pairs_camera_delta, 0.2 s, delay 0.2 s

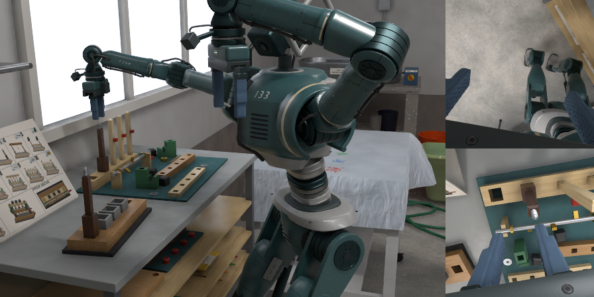R -432 -117 1840, 4 97 25, 21 -25 94, 36. L 12 -85 1053, 2 97 26, -34 -24 91, 110. Base. Camera 613, -2 -97 -26

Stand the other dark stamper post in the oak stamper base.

R: position x=-4 y=+23 z=+30 rotation rx=+0.4 ry=+3.7 rz=+1.4 | L: position x=+0 y=+0 z=+0 | base forward=+0 left=+0 turn_left=+0.0
